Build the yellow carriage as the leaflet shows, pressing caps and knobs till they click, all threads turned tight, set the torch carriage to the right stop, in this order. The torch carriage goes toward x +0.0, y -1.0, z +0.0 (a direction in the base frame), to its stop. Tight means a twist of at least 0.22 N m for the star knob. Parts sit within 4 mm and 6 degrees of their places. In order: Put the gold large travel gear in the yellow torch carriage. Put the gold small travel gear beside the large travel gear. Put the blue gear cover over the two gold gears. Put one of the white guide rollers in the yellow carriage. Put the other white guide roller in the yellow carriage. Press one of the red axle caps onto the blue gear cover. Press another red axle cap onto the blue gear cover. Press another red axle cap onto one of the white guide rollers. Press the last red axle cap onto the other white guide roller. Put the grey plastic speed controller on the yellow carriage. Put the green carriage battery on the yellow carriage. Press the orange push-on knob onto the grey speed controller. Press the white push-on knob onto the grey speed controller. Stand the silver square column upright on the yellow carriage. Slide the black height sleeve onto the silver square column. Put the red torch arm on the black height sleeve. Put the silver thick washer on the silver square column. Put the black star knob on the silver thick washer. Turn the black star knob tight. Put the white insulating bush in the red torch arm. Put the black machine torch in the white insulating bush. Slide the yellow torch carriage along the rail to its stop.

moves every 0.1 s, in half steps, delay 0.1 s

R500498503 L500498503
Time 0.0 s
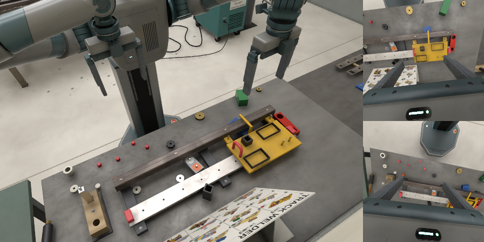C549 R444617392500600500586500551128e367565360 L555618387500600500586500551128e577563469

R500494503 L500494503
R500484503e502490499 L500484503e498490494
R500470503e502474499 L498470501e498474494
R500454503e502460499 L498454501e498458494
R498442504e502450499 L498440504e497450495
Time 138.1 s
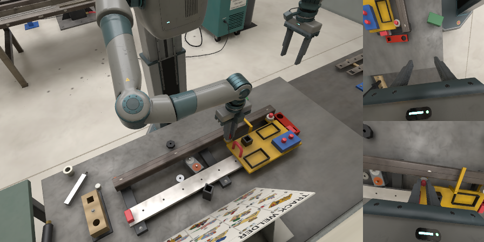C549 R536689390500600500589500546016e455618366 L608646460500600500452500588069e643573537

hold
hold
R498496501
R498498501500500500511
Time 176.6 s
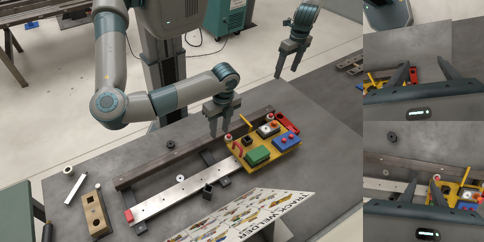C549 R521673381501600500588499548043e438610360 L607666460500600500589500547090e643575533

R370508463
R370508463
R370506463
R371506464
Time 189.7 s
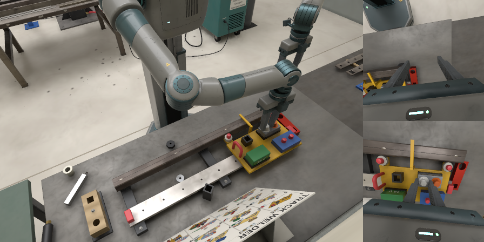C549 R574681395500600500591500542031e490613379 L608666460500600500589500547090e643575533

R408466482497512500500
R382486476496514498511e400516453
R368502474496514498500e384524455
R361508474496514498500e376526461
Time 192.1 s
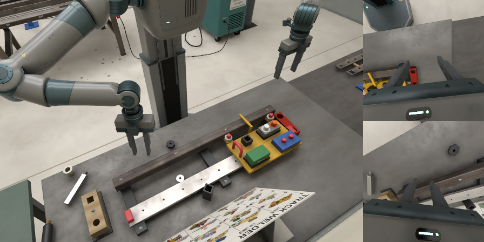C549 R446683368499599483600500494042e364596381 L607666460500600500589500547090e643575533

R364508475494514502500
R364508475496514501500
R364508475496514501500
R363506473493514500500
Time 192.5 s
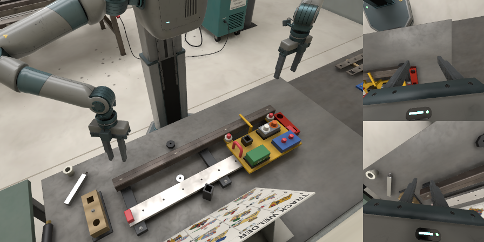C549 R420685362497598480599500484042e347580396 L607666459500600500589500547090e643575533

R363506473494514502500
R365510476494516502500
R380528477494514502500
R401546482496514501500
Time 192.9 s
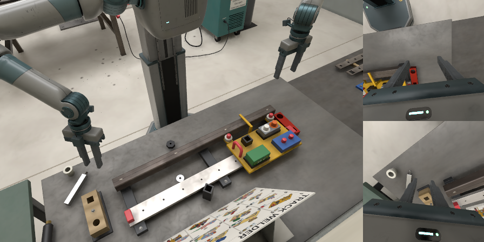C549 R400686358495597477597500477042e341571404 L607666459500600500589500547090e643575533

R435554488
R464552494498506501500
R484534499
R495516503
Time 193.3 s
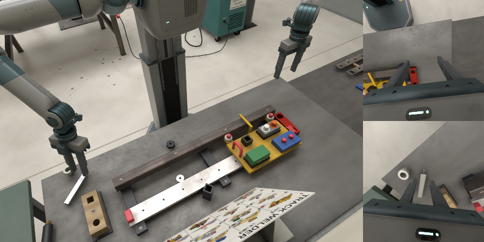C549 R386695355493597476596500471042e341570405 L607666459500600500589500547090e643575533

hold
hold
hold
hold
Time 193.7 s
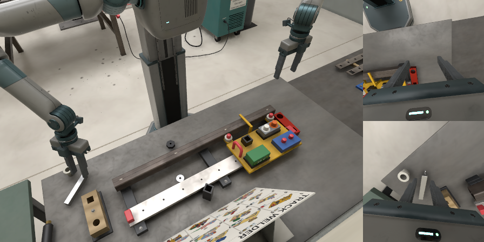C549 R386697355492597476596500470042e341571405 L607666459500600500589500547090e643575533

R503500500
R504498502
hold
hold
hold
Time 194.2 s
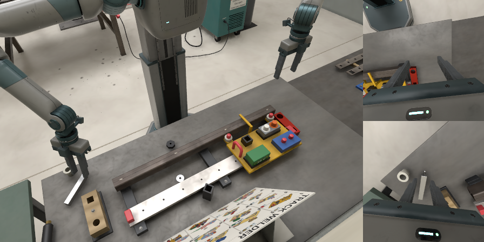C549 R386697355492597476596500470042e341572404 L607666459500600500589500547090e643575533

R497514500
R497530495498498501500
R495542493
R497540492
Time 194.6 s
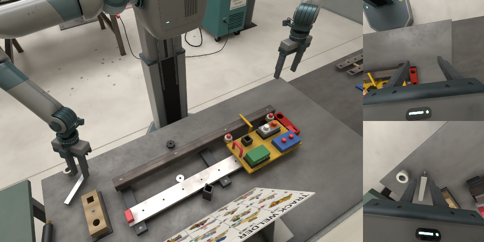C549 R386701354492597475596500471042e342574403 L607666459500600500589500547090e643575533

R497528495
R499516498
R497506500
hold
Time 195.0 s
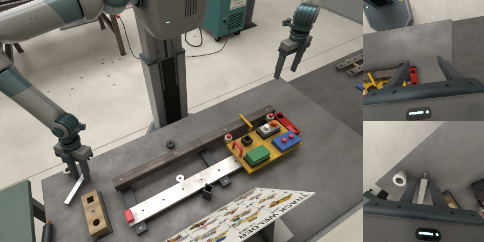C549 R385705353492596475596501471042e343577401 L607666459500600500589500547090e643575533

hold
R501498502499500498460
R501498502499500498460
R501498502500500500460
hold
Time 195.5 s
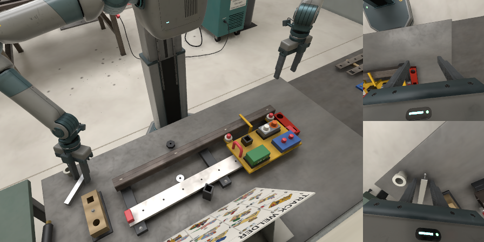C549 R385706353492596475596500471042e343577401 L607666459500600500589500547090e643575533

hold
hold
R500498503500500500471
hold
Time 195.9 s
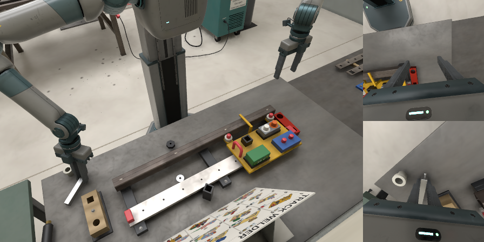C549 R386706353492596475596500471019e343577401 L607666459500600500589500547090e643575533

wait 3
R500484503 L487494489496494508500
R501466502502502499500 L473490475490488514500
R504440502508506497500 L460486462485482523500
R510420507515508494500 L453484455480478527500
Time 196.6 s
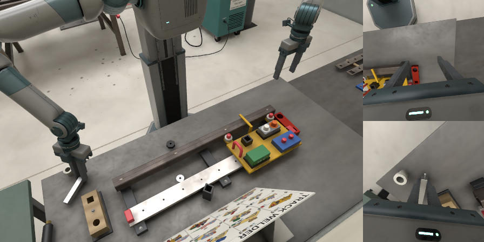C549 R386701354492597477595500470019e342574403 L603665456493600495586508551090e643575533

R527400513521512492500 L451482449477478529500
R544390517525514490500 L449480446475476527500
R568392520528514487500 L449480446474476529500e498504511
R591404524530514486500 L449478446473476527500
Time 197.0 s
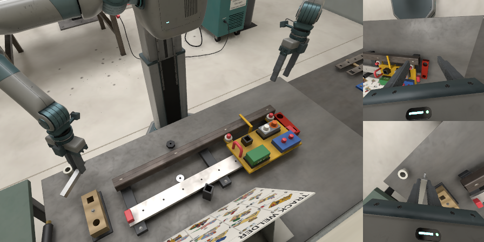C549 R392684356496599491593500463019e340568406 L595662446479596480575529560090e643576535

R607424526530514486500 L450478444473476527500
R621442529530516486500 L449478443471476525500
R630456530530516486500 L452478443470476524500
R634466529528516485500 L450478444469476522500
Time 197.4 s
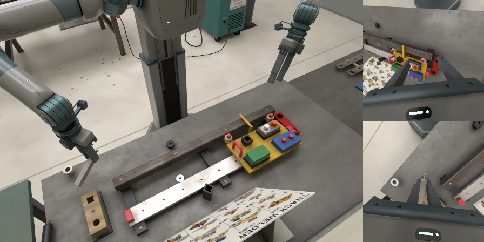C549 R409674360503600506589500455019e342571402 L588659438471589464562546563090e642577536

R634470529527514486500e549552435 L452476443467478523500
R636470528526514484500 L453474445466478522500
R636468528524516483500 L453474445466478522500
R636470528526516481500 L454474447467476519500
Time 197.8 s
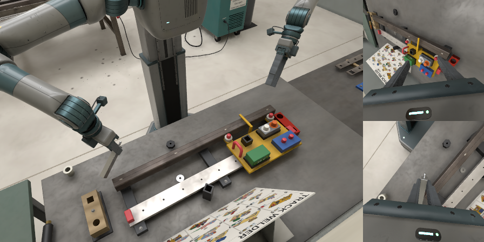C549 R434668365514596523584500446019e353582390 L579654426466574442544567560090e642582537

R636470528526516481500 L454478447466476517500
R635468527525516480500 L454484449467478516500
R635468527525516480500 L465500461472482513500
R635468527525516480500 L476514473480488510500
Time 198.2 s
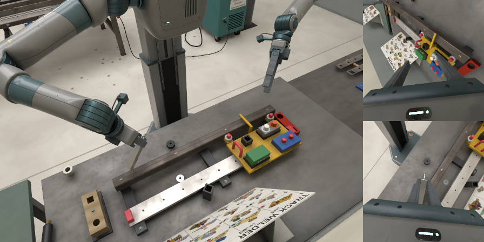C549 R458664369527589535579500439019e363590381 L571652417469559426530580551090e641593535

R636468525524516478500 L489516488
R636468525522516479500 L495510496494496502500e497518495
R636468525521516478500
R636466525523516476500e567538467
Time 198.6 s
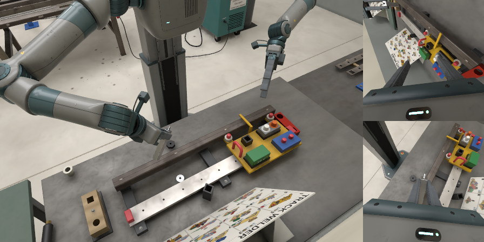C549 R481659373541580544573500432019e374597374 L570654415470555422527584548090e639598535

R635466524523516476500
R635466524521516475500
R634466522520516476500
R634466522519518474500
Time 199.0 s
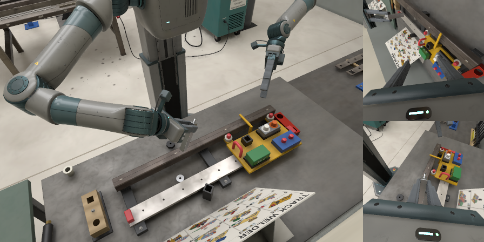C549 R504653377555567550567500425019e386604369 L570654415470554422527584548090e639598535

R634466522519518474500
R634464522519518474500
R634464522519516474500
R634468519517516473500e581552493
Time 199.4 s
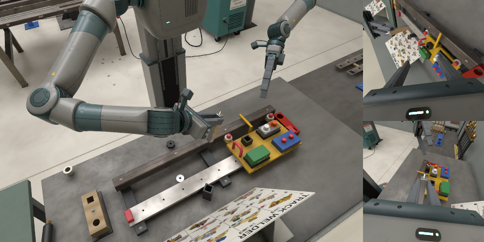C549 R528648381569552550559500419019e398613367 L570654415470555422527584548090e639598535

R633482518516516471500
R626500518516518471500
R604532514516516474500
R576556510513516476500
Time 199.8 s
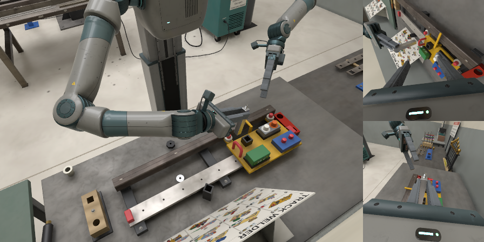C549 R547646384579537549552500415019e409621368 L570655415470555422527584548090e639598535

R542566507509512481500
R520558503
R504536502501504494500
hold
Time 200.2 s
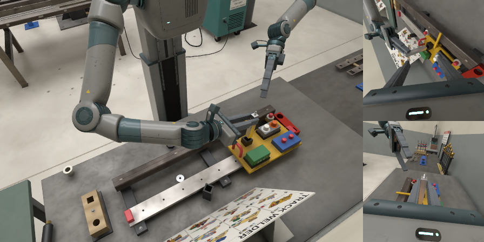C549 R555657385585526545547500412019e416636375 L570654415470554422527584548090e639598535

R497504500
hold
hold
hold
hold
